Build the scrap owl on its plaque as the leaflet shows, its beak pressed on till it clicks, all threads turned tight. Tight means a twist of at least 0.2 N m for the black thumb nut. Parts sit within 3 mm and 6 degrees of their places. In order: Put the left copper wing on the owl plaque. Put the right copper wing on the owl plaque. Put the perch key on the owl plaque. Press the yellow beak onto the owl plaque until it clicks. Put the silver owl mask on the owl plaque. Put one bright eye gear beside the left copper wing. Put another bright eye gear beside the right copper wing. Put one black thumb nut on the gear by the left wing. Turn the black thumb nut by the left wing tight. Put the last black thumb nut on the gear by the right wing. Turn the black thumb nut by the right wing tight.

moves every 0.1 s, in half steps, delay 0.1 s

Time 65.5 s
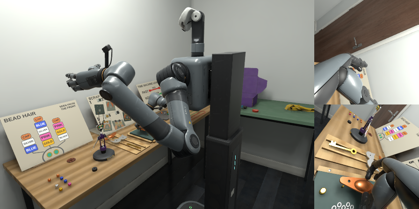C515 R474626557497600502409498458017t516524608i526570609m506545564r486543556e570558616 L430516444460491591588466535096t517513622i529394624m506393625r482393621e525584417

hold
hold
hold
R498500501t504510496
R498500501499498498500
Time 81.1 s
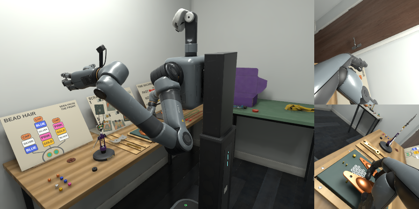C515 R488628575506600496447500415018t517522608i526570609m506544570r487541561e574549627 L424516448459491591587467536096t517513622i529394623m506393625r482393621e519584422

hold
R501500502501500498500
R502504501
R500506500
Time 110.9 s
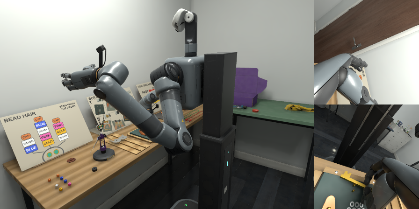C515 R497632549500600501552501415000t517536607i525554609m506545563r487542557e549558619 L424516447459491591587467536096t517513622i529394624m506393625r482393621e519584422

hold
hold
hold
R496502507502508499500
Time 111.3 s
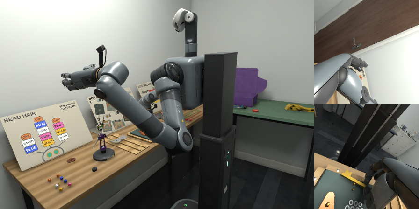C515 R497632549500600501556501417000t517537608i525555610m506545563r486543557e547557618 L424516447459491591587467536096t517513622i529394624m506393625r482393621e519584422

R496504507502514499500
R498504507501516502500
R497502505501518502500
R499500502500518500500
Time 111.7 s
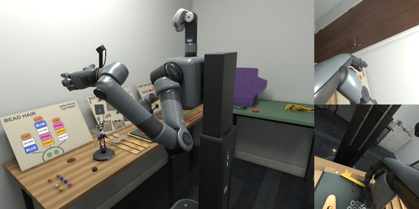C515 R496632550500600501548501412000t517537608i525555610m506545563r486543557e549558618 L424517447459491591587466536096t517513622i529394623m506393625r482393621e519584422

R501498502500516500500
hold
R500496500
R498494501
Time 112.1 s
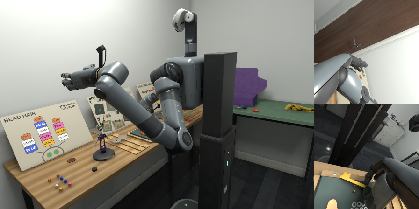C515 R496632550500600501540501408000t517537608i525554610m506545563r486543557e552558619 L424516448459491591587467536096t517513622i529394624m506393625r482393621e519584422

R499492502
R501494502
R500496500
Rt501507496i499490493
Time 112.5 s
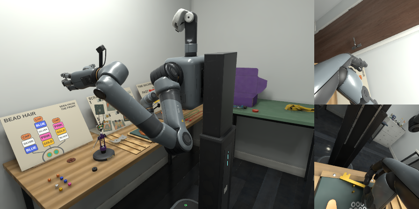C515 R496631550500600501540501408000t517537608i525554610m506545563r486543557e552557620 L424516448459491591587467536096t517513622i529394623m506393625r482393621e519584422

R500498500
hold
hold
R500498500
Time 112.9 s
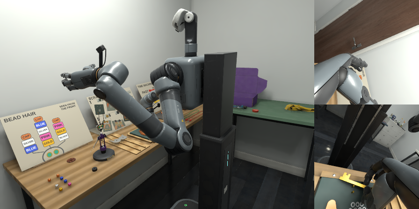C515 R496630550500600501540501408000t517537608i525554609m506545563r486543557e552557620 L424516448459491591587467536096t517513622i529394624m506393625r482393621e519584422

R500496500
R500494500
R500494500
R500496500500496500500
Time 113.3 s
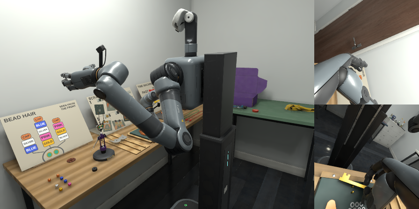C515 R496629550500600501540501408000t517536608i524553609m506545563r486543557e552557620 L424516448459491591587467536096t517513622i529394623m506393625r482393621e519584422

R500498500500492500500
R500500500500486500500
R500500500500480500500
R500500500500478500500
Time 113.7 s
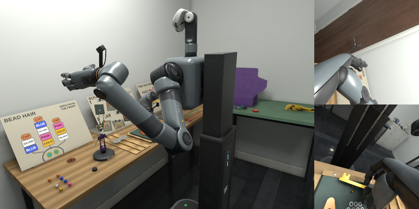C515 R496629550500600501547501412000t517536608i524553609m506545563r486543557e550557619 L424516448459491591587467536096t517513622i529394623m506393625r482393621e519584422

R502500499500478500500
R502498499500480500500e477492494
R502498499500482500500
R500500500500490500500
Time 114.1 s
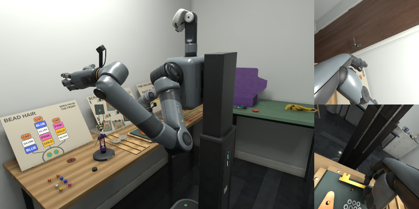C515 R496629550499600501561502421000t517536608i524553609m506545563r486543557e546556618 L424516448459491591587467536096t517513622i529394624m506393625r482393621e519584422

R500500500
hold
hold
R502500499510496505500
R501500498518492511500
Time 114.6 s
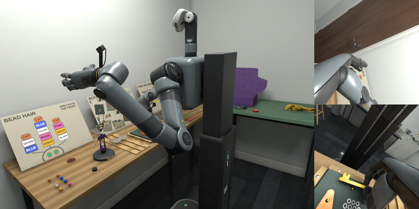C515 R497629550499600501563501422000t517536608i524553609m506545563r486543557e545556618 L424516448459491591587467536096t517513622i529394624m506393625r482393621e519584422

R501500498521492513500t503509496
R504500499521492513500
R502500499
R500502500503498503500
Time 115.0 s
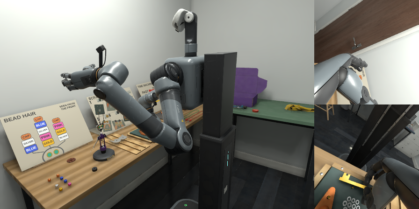C515 R497629550490598515567518428000t517536608i524553609m506545563r486543557e542554618 L424516447459491591587466536096t517513622i529394623m506393625r482393621e519584422

R500502500
Rt503510494i500494497
hold
Rt501509495i499495498
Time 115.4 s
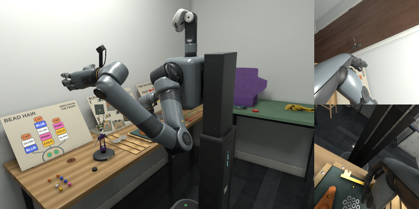C515 R497630550489598517567520428000t517538608i524549606m506545563r486543557e542554617 L424516448459491591587467536096t517513622i529394624m506393625r482393621e519584422

Rt501508496
R504502501497498497500t501506497i500497498m500500501
R508504500491492492500t501500499i500503500m500499505r500499504
R512506498486490489500t501493501i501511502m500498510r500497507
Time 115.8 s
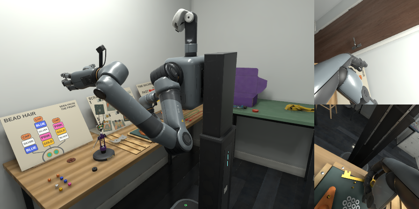C515 R497630550489598516568519429000t517539607i524549607m506545563r486543557e542554617 L424516448459491591587467536096t517513622i529394624m506393625r482393621e519584422

R514506498486488489500t500491502i501513502m500500508r500499506
R515506500486488489500t500492501m500500506r500500506
R514506498486488488500m500500504r500500504
R510506499489492491500
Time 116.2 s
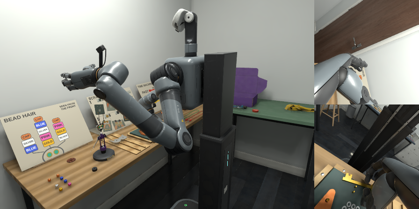C515 R500631549496600505575506434004t517532608i525561609m506544572r487541563e543555617 L424516448459491591587466536096t517513622i529394623m506393625r482393621e519584422

R504508499m500500501
R500508500
R502506499
hold
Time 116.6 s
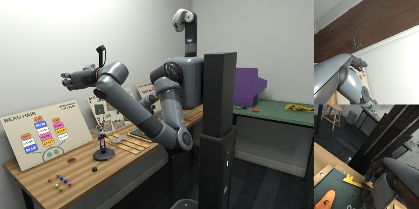C515 R502633549500600500577500436007t517530608i525563609m506544575r487540566e543557616 L424516448459491591587466536096t517513622i529394623m506393625r482393621e519584422

hold
hold
R498502501
R498504501500498500500
R498506501
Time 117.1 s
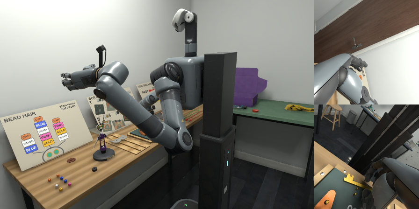C515 R502633549500600500577500436007t517530608i525563609m506544575r487540566e543557616 L424516448459491591587467536096t517513622i529394624m506393625r482393621e519584422

R500506500
R500506500
R501504502
R500504500
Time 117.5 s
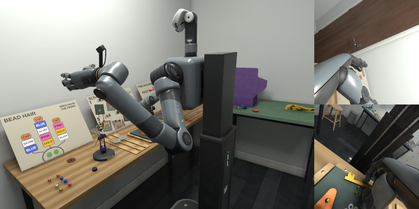C515 R501635549500600500578500437007t517530608i525563609m506544575r487540566e542558616 L424516448459491591587467536096t517513622i529394623m506393625r482393621e519584422

hold
R502502499
hold
R500502500
R500504500
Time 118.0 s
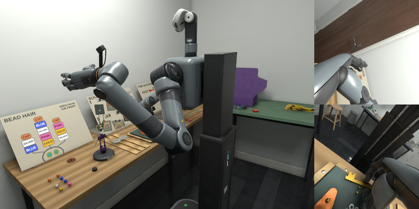C515 R501635549500600500578500437007t517530607i525563609m506544575r487540566e542558615 L424516448459491591587467536096t517513622i529394623m506393625r482393621e519584422

R500504500
R500500500
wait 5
Rt500499501
hold
Rt500501501i500498500
R500502500t500504500i500495500
hold
R502502499t500504500i500495500
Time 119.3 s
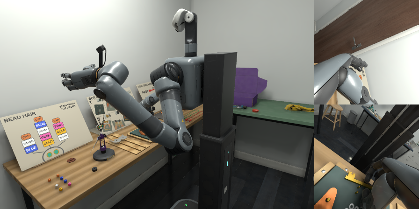C515 R501635549500600500578500437005t518531608i525561609m506544575r487540566e542558615 L424516448459491591587467536096t517513622i529394623m506393625r482393621e519584422

Ri500495500
Rt500502500i500495500
Rt500502500i500495500
Rt500503501i500500499
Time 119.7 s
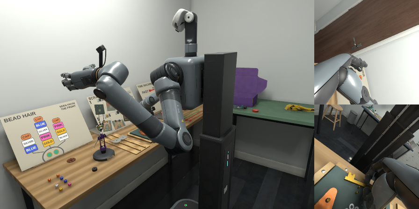C515 R501635549500600500578500437000t518535607i525555609m506544575r487540566e542558615 L424516448459491591587467536096t517513622i529394623m506393625r482393621e519584422

Rt500500499i500498499
Rt501502498i500496497m500500498r500500498
Rt500503498i499494497m500500497r500500497
R500502500
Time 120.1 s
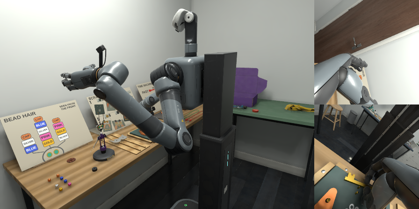C515 R502636549500600500578500437000t518535607i525554609m506544574r487540566e542558615 L424516448459491591587467536096t517513622i529394623m506393625r482393621e519584422

Rt501504499m500500497r500500497
Rm500500497r500500497
Rm500500497
Rm500500497r500500497
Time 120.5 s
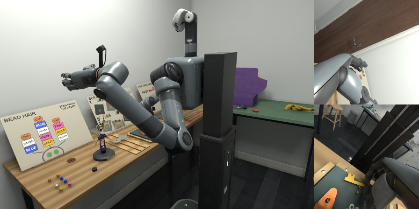C515 R502636549500600500578500437000t517535607i525554608m506544570r487541562e542558615 L424516448459491591587467536096t517513622i529394624m506393625r482393621e519584422

hold
Rm500500497r500501497
R500500500
R500496500m500500497r500501498
R500494500
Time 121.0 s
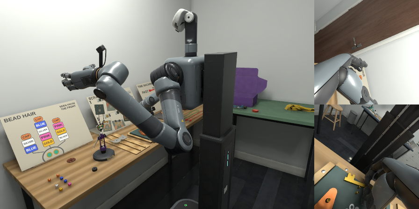C515 R502636549500600500578500437000t517535607i525554609m506544566r487541558e542558615 L424516448459491591587467536096t517513622i529394623m506393625r482393621e519584422

R500490500
R500490500t501505498i500495498m500501498r500501499
R500490500
R498490501
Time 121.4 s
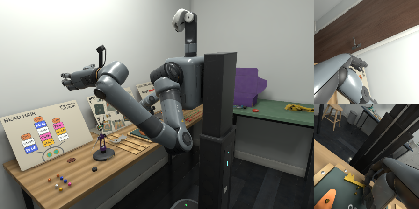C515 R502634549500600500578500437000t518536607i524553609m506544564r487542557e543557616 L424516448459491591587467536096t517513622i529394624m506393625r482393621e519584422

R498492501
R500496500
hold
hold
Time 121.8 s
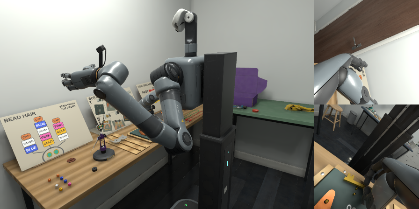C515 R501632549500600500578500437000t518536607i524553609m506545563r486543556e543557616 L424516448459491591587467536096t517513622i529394623m506393625r482393621e519584422

R500498500499500498500
R498496501500500494500
R498494501501500489500
R498494501502500485500
R496496501500502487500
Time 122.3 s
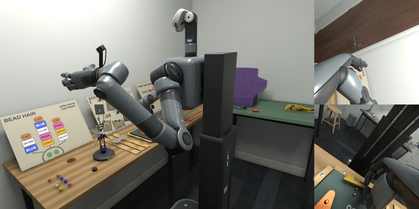C515 R501632549505600500578497437000t518536607i524553609m506545563r486543556e541557615 L424516448459491591587467536096t517513622i529394623m506393625r482393621e519584422

R495498504501506496500
R494500506502510499500
R492500509500512500500
R492500509500512500500
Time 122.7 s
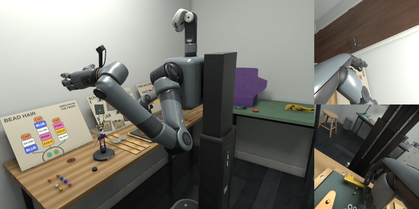C515 R500631550510599501575493434000t518536607i524553609m506545563r486543556e540557614 L424516448459491591587466536096t517513622i529394624m506393625r482393621e519584422

R492500509500512500500
R492500509500512500500
R494500506500510500500
hold
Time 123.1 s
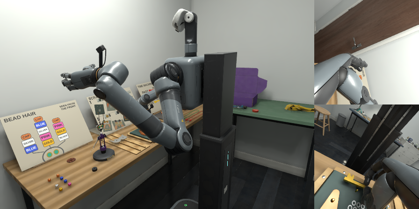C515 R499631551510599500568493427000t518536607i524553609m506545563r486543556e542557615 L424516448459491591587466536096t517513622i529394623m506393625r482393621e519584422

R500502500
hold
hold
hold
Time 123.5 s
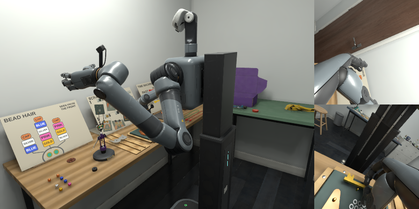C515 R498632552510599499567493426000t518536607i524553609m506545563r486543556e542557616 L424516448459491591587466536096t517513622i529394624m506393625r482393621e519584422

hold
R500500500
R500502500
R500504500
R500504500
R500506500
R500506500
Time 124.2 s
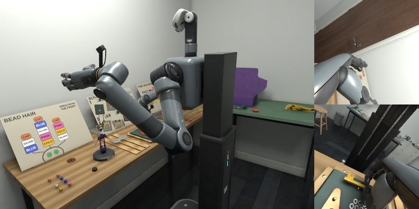C515 R498632552510599499567493426000t518536607i524553609m506545563r486543556e542558615 L424516448459491591587466536096t517513622i529394624m506393625r482393621e519584422

R500506500
R500506500
R500506500t500506498
R500504500
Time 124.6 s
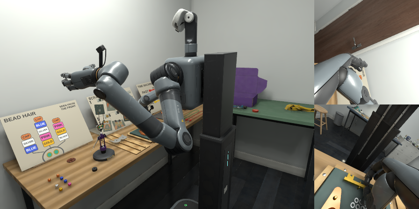C515 R498634552510599499567493426000t518536607i524553609m506545563r486543556e542558615 L424516448459491591587467536096t517513622i529394624m506393625r482393621e519584422

R502504499
hold
hold
R500500500
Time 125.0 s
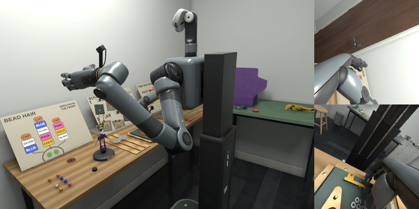C515 R498635552510599499567493426000t517536607i524553609m506545563r486543556e542559615 L424516448459491591587467536096t517513622i529394623m506393625r482393621e519584422

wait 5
Rt501503499i500497498
Rt499500500i500499500
Rt500499500i500501500
Rt500498500i500502500
Rt500497500i500503500
Rt500494500i501508500m500499503r500499503
Ri501508500m500498507r500498506
Rm500499508r500497507
Rm500499507r500499506
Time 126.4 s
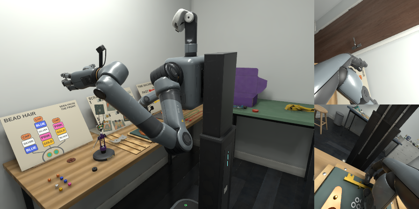C515 R498635552510599499567493426004t517531607i525560609m506544566r487541559e542559615 L424516448459491591587466536096t517513622i529394623m506393625r482393621e519584422

Rm500501505r500500504
Rm500500504r500500503
Rr500500502
hold
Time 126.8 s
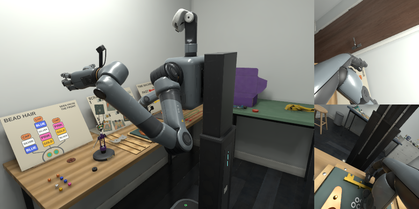C515 R498635552510599499567493426007t517529607i525563609m506543574r487540566e542559615 L424516448459491591587467536096t517513622i529394623m506393625r482393621e519584422

hold
R500476500
R499450502500504500500
R499432511504518505500
R496426520506536513500t500498500i500503499
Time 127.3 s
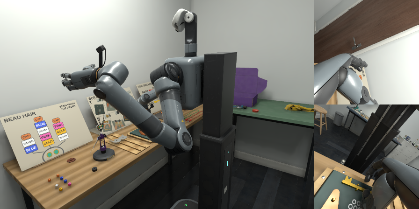C515 R498629552510599499566493425007t517529607i525563609m506543575r487540566e542556616 L424516448459491591587466536096t517513622i529394623m506393625r482393621e519584422

R492434542510554518500t501495500i501505499
R489450562509566522500
R485470574508570527500i500503500
R483486580504570528500e607460522
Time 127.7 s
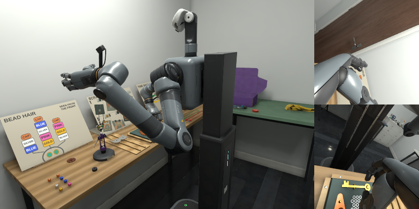C515 R496615561498600505533505406013t517526607i526567609m506543575r487540566e559547626 L424516447459491591587467536096t517513622i529394623m506393625r482393621e519584422

R481496583500570529500
R480500585499570530500
R480502585497570532500
R482504587495570533500
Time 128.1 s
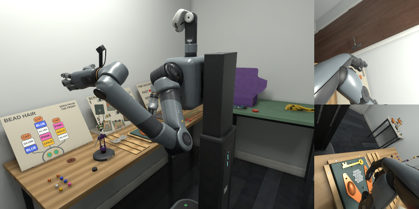C515 R491613579481597512478507403014t518525607i526568609m506543575r487540566e582540628 L424516448459491591587467536096t517513622i529394623m506393625r482393621e519584422

R487502588491570532500
R494500590488570531500
R508494588489570518500
R521490583487572504500
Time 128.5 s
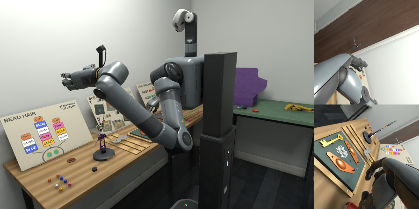C515 R487612599468593520431491429014t518525607i526568609m506543575r487540566e600539624 L424516448459491591587467536096t517513622i529394623m506393625r482393621e519584422

R535486581487576500500
R548482575491578498500e567536453
R561480569493578498500e563538447
R565480564496578499500e555536448
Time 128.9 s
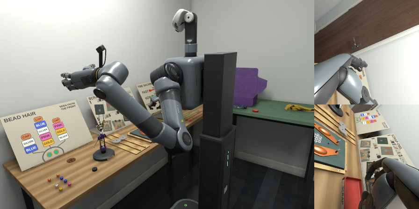C515 R495609616480595525404485477014t518525607i526568609m506543575r487540566e614544616 L424516448459491591587467536096t517513622i529394623m506393625r482393621e519584422

R567480563500578500500e543540449
R565478564502580499500e530544455
R567478563506580500500e518548461
R567478561511578501500e505548469
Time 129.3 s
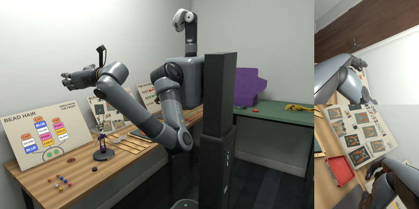C515 R509603630495595529407485534014t518525607i526568609m506543575r487540566e624551605 L424516447459491591587467536096t517513622i529394623m506393625r482393621e519584422

R567480561513578502500e493548477
R567478561516578504500e483546484
R568476559518578503500e477544492
R569472554520576504500e470542497
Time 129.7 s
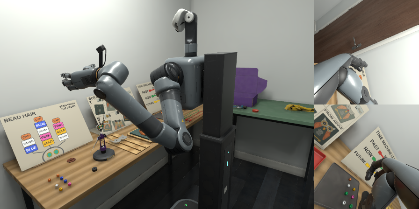C515 R524598643511593535442477578014t518525607i526568609m506543575r487540566e624561600 L424516447459491591587467536096t517513622i529394623m506393625r482393621e519584422

R571464549522572504500e470536499
R573456543522566504500e477524501
R582444538513542502500
R590430535
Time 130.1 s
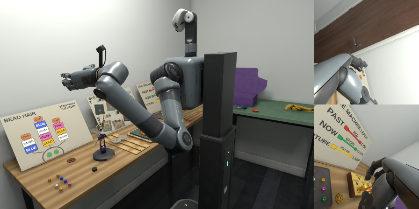C515 R540589655526588539490462592014t518525607i526568609m506543575r487540566e619567599 L424516448459491591587467536096t517513622i529394623m506393625r482393621e519584422

R595422530
R594418526
R591418525499502498500
R590416527
